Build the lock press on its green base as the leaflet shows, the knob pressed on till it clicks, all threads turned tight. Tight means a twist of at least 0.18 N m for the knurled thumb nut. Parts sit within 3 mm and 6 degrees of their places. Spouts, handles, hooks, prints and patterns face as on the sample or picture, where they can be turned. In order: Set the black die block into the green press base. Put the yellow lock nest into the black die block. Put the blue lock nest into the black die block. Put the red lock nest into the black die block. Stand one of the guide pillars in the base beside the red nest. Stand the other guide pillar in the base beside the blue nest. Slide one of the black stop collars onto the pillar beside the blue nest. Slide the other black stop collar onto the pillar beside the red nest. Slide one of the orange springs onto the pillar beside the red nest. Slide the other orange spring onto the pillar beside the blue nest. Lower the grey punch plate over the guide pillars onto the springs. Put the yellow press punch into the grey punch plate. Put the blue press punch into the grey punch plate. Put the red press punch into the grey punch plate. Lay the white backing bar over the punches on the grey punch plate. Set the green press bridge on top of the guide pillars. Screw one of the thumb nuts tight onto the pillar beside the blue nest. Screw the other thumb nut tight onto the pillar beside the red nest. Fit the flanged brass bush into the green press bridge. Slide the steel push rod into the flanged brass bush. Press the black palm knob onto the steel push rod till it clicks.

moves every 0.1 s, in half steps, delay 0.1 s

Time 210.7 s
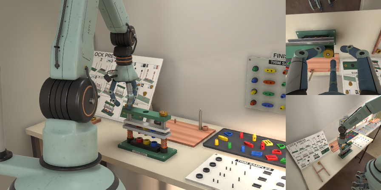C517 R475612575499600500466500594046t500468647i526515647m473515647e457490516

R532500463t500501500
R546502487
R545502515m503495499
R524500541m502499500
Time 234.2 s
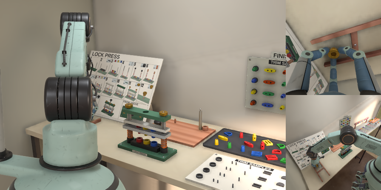C517 R426649638499600499400499490027t500479647i520511647m482511648e437539566

Rt500510495i486492493m514492492
R500496500t500513494i483491491m517490491
R500472500m516491492
R502446496
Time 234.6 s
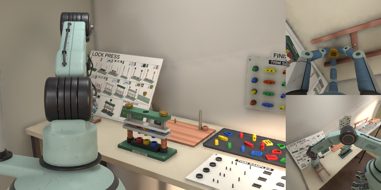C517 R426648638499600499400499490025t500479646i519510646m483510646e437539566

R518428478500502500500
R539426456500506500500
R555438439500508500500
R563450432498508500500
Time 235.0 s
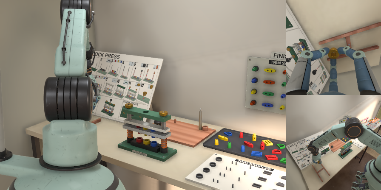C517 R432634631499600500400499493025t500479646i518510646m483510646e440526560

R566456428498508500500
R568458427498508500500
R570456425498508500500
R568458427498510500500
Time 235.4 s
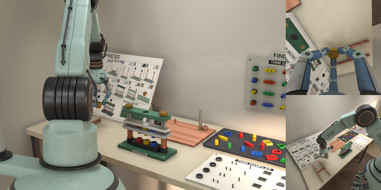C517 R447624615499600500400499500025t500479646i518510646m483510646e447510547

R566458426498510500500
R568456425498508500500
R568456427498508500500
R568456425498510498500
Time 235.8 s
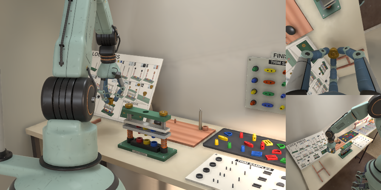C517 R461614599499600500400499506025t500479646i518510646m483510646e453499533

R568458427498508498500
R568456427498508500500
R568456427498510500500
R568456427498508500500
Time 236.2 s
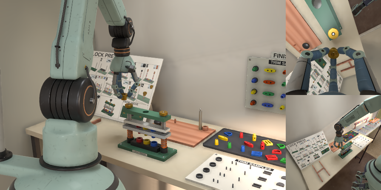C517 R476605583499600500401499513025t500479646i518510646m483510646e456490518

R566456426498508500500
R566464428498508498500
R559502440496508498500
R545542454496506500500
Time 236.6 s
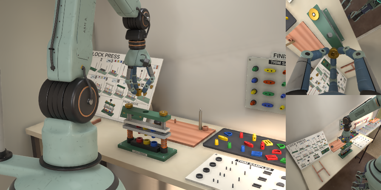C517 R490597567499600500402499520025t500479646i518510646m483510646e456485505

R527558475
R509554491m515490492
R500532500
hold
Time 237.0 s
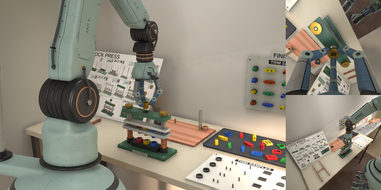C517 R494608562499600498402499522025t500479646i518510646m483509646e460487508

R500500500
hold
hold
R500504500502502498500
R500508500
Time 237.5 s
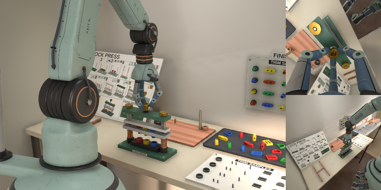C517 R494609562499600498402499522025t500479646i518510646m483509646e460487509

R500508500
R500508500
R500508500
R500508500
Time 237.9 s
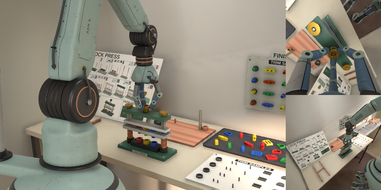C517 R494610562500600499403500522025t500479646i518510646m483509646e460488509

R500510500
R500510500
R500506500
hold
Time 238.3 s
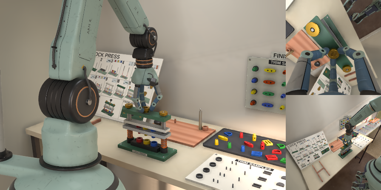C517 R494612562500600499403500522025t500479646i518510646m483509646e461488510

hold
Rt500507498i492496497m508496497
Rt500501500i499500500m501500500
Rt500498500i502501500m498501500
Rt500497500i503501500m497501500
hold
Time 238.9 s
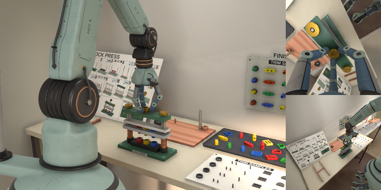C517 R494612562500600499403500522029t500478647i520511646m481511647e461488511

R500500500i501501500
Rm498501500
Rt500499500m498502500
R500498500
R500496500
R500488500i501500500
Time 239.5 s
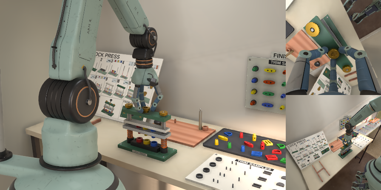C517 R494612562500600499403500522034t500475647i521512646m478512647e461488510

R500476498502500500500
R500476496
R500488498502500500500
hold
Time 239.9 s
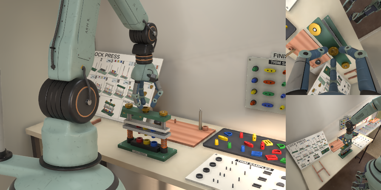C517 R494608561500600500403500522035t500475647i522512646m478513647e459487508

hold
hold
Rt500512500i490495500m510494500
hold
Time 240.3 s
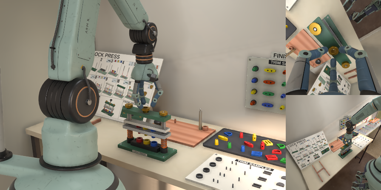C517 R495608562500600501403500522034t500475647i522512646m478513647e459487507

Rt500506500i495497500m505497500
Rt500509496i488493494m512493494
Rt500502500i497498500m503498500
Rt500510496i489494494m512493494
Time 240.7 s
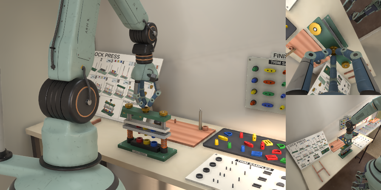C517 R495608562500600501403500522007t500488645i510506644m490506645e459487507

Rt500516491i481489487m520489486
Rt500497501i503502502m497502502
R500502500t500494503
R500508500
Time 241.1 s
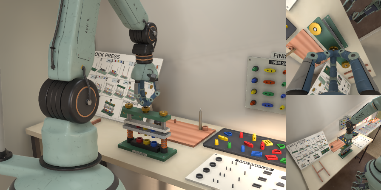C517 R495608562500600501403500522001t500491645i508504644m493504644e459487507

R500514500
R500516500
R498518500
R498522500m498501501
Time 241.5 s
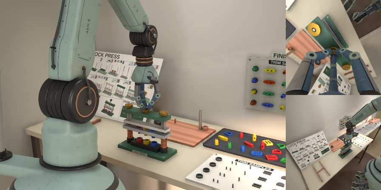C517 R495611562500600501403500522008t500487647i511506646m490506646e460487509

R500522500i501500501
R500526500
R498526500
R498526500i502501502
Rt500501500i499499500m502498500
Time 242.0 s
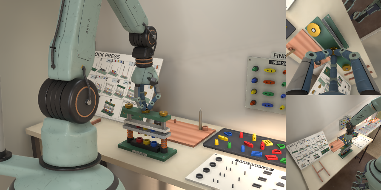C517 R495611562501600501403500522008t500488646i510506645m490507646e460487509

Rt500504499i495497498m505496498
hold
R498518500t500502499i497498498m502498498
R496504500t500498500i501500500m497502500
R504490504500502504500t500494501i506502501m492505502
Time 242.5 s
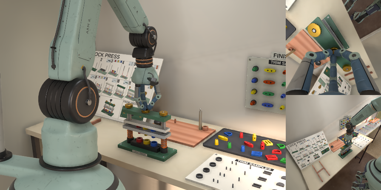C517 R495611561501600501403501522003t500489645i508506645m494503644e460488509

R515472514500506502500t500493502i508504502m491505503
R539476530500510500500
R567500549500516500500
R586520561500522500500
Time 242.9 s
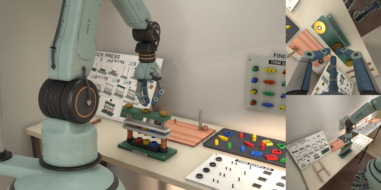C517 R499607565500600501404500526018t500482646i515509646m486508646e461488510

R592524566500522500500
R592524566500522500500
R592524566500524500500
R592524564502524498500
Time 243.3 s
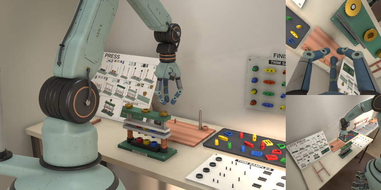C517 R515611577499600500408499540020t500481647i516509646m485509646e474498524

R592524566502522498500
R590524566502522498500
R588524563500522498500
R575528554500520498500
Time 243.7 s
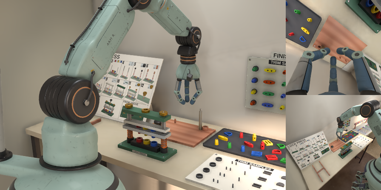C517 R538617592499600500417499556020t500481647i516509646m484509646e488513535

R554532540502514498500
R530526523502508498500
R511512509
hold
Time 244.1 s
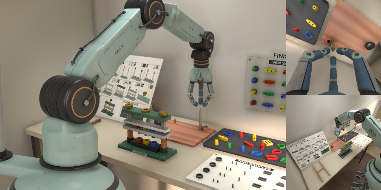C517 R550623601499600500424499565020t500481647i516509646m484509646e496527542

R500500500
hold
hold
R500520500
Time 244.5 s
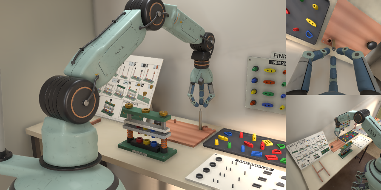C517 R551624602500600501424499565020t500481647i516509646m484509646e496527542

R500540500500498500500
R498548500
R500542500
R500524500
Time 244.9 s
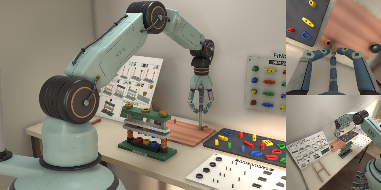C517 R550632601499600501424499565020t500481647i516509646m484509646e497530543

R500508500
hold
hold
Rt500505500i496498500m504498500
hold
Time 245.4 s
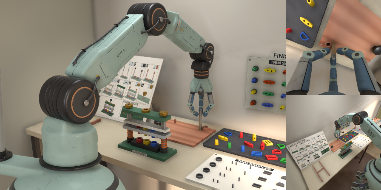C517 R550634601500600501424499565020t500481647i516509646m484509646e498532544

Rt500505500i496498500m504498500
Rt500505500i496497500m504498500
Rt500505500i496497500m504498500
Rt500502498i497498498m503498498
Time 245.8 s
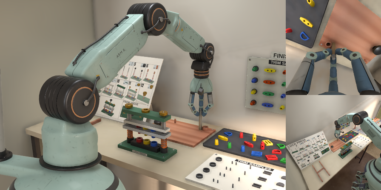C517 R550634601500600501424499565011t500488647i512507647m488507647e498532544

Rt500507496i491495494m509494494
Rt500511493i486492490m515491490
Rt500513493i485491490m516491490
hold
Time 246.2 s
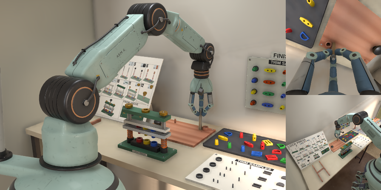C517 R550634601500600501424499565008t500488646i511506646m489506646e498532544

hold
R500474498
R494448495
R474438481
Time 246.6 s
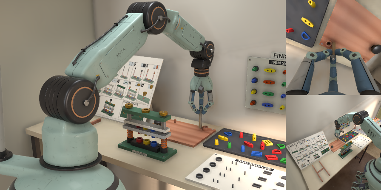C517 R550630601500600501424499565008t500489646i511506646m489506646e498531543

R449440465
R435442453
R429446448
R429450448
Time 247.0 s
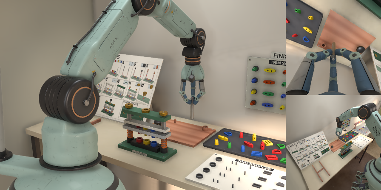C517 R539617593500600501424499565008t500489646i511506646m489506646e489515536

R427450448
R425450446500500500500
R427450446
R427448448
